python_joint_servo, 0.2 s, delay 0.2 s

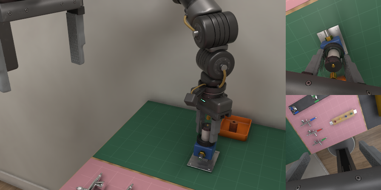R joints 148 -11 -132 96 -28 52 -156, 456 31 404, 0 0 -100, 0 -100 0, 110. L joints 101 52 -129 90 -60 7 -165, 514 465 91, 0 0 -100, -93 38 0, 45. Torso joints 795. Camera 797 -192 553, -54 71 -45, 79 61 0
right.servo_j([2.589, -0.185, -2.298, 1.670, -0.485, 0.904, -2.714])
right.gripper.move(0.110)
left.servo_j([1.763, 0.905, -2.253, 1.566, -1.042, 0.118, -2.878])
left.gripper.move(0.045)
torso.move(0.795)

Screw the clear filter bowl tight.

left.servo_j([1.761, 0.905, -2.251, 1.563, -1.043, 0.118, -2.872])
left.gripper.move(0.055)
